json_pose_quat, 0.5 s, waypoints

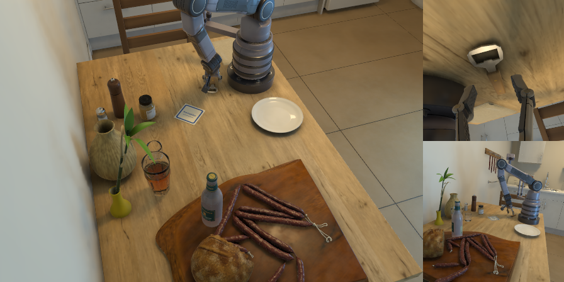R 134 -117 48, -47 -22 -85, 42 -91 0, 48. Camera 1215 435 1033, -59 -30 -75, -46 89 0
{"arm": {"position": [0.134, -0.117, 0.048], "rotation": [0.058, 0.940, 0.208, -0.265], "gripper": 0.048}}

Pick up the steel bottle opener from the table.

{"arm": {"position": [0.114, -0.124, 0.019], "rotation": [0.053, 0.941, 0.209, -0.262]}}
